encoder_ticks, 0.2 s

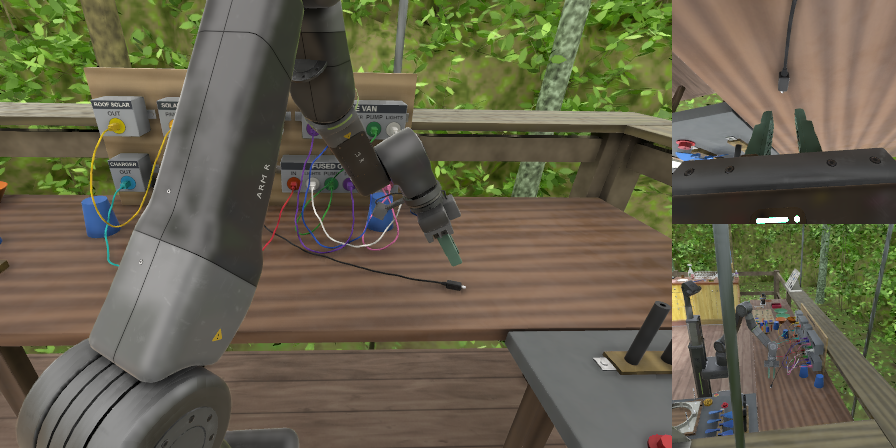R joints 33 40 93 -45 44 102, 427 -426 81, -11 -51 -85, 98 -21 0, 24. Torso joints 380. Base. Camera -136 -151 443, 89 -7 -46, -7 -100 2
2425,2503,3110,1533,2548,3204,24,380,0,0,2048

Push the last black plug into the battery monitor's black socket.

2427,2549,3079,1536,2580,3281,24,380,0,0,2048
